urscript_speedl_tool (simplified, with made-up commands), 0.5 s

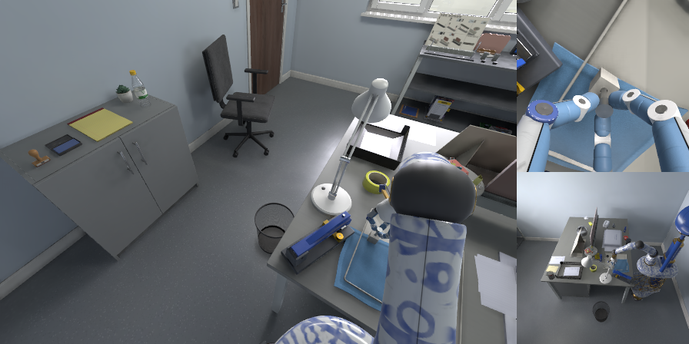R 419 684 388, 0 100 -1, 87 -1 -49, 13, tips 0 -13 146, 13 8 147, -14 7 146. Base. Head 31 46. Camera 764, 0 72 70, 100 0 0

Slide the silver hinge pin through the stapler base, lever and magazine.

speedl(in_tool([-0.002, 0.000, -0.109, 0.00, 0.00, 0.00]), a=5)
rq_move(255)
set_thumb([0.000, 0.000, 0.000])
set_index([0.000, 0.000, 0.000])
set_middle([0.000, 0.000, 0.000])
set_base([0.000, 0.000, 0.000])
set_head([0.00, 0.00])
